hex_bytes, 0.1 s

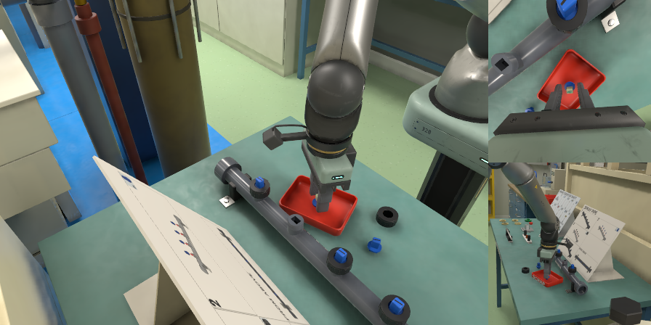R 114 484 425, 0 100 0, -15 0 99, 30. Camera 515, -3 68 73, 100 4 0

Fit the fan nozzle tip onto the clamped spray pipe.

8007FF7A880080081CB9E
